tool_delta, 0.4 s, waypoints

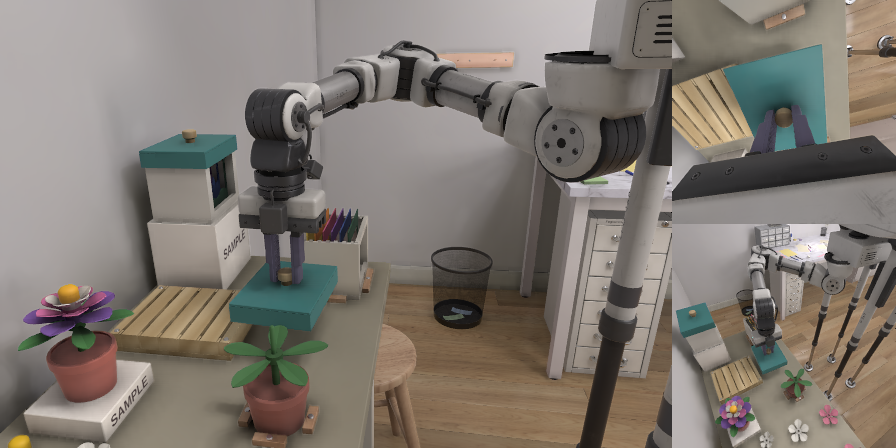R -80 325 656, -1 100 -1, 97 0 -24, 22. Base. Camera 433, -1 36 93, 100 3 0

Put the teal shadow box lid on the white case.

R589509420500501496478
